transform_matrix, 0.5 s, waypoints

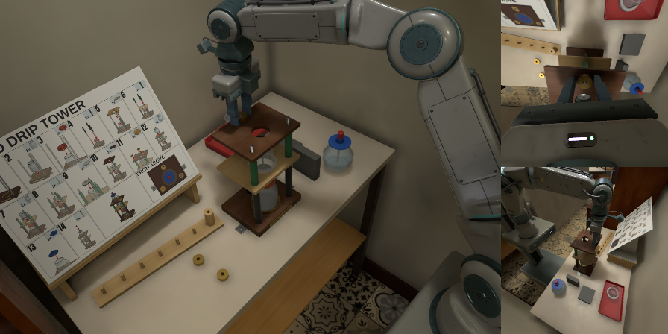R 657 8 286, 0 0 -100, 19 -98 0, 37. Camera 88 473 844, 54 -46 -70, -69 -72 -7
matrix: 0.981 0.193 -0.001 0.657 0.193 -0.981 0.002 0.008 -0.001 -0.002 -1.000 0.286; gripper: 0.037

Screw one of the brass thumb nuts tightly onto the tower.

matrix: 0.983 0.185 -0.001 0.657 0.185 -0.983 0.002 0.008 -0.001 -0.002 -1.000 0.286; gripper: 0.000
